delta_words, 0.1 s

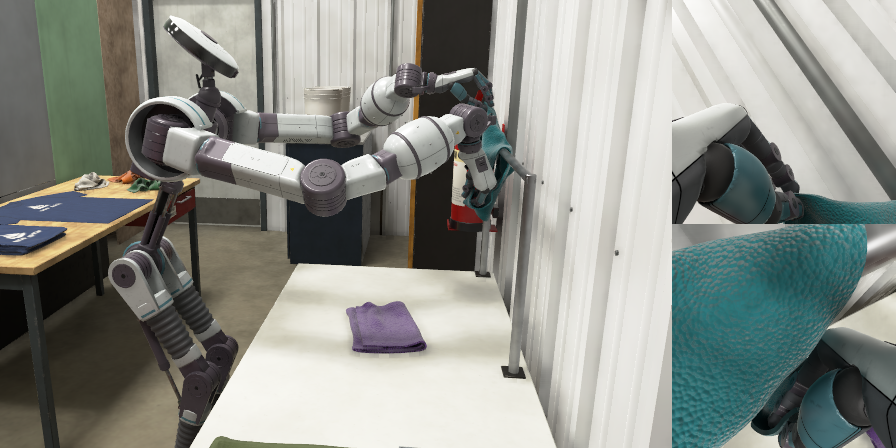R 404 381 1745, -12 72 69, 44 66 -61, 0, tips 11 46 153, 29 54 152, 9 65 157. L 461 119 1869, 73 68 -9, -67 74 9, 0, tips 26 -44 155, 31 -65 155, 6 -59 151. Base. Camera 1502, 0 26 97, 100 0 0

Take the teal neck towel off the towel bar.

R right 1 down 2 away 3 cw 1 tipleft 2t515537485i498484492m498484492 L left 1 up 1t500461483i498523489m501504498
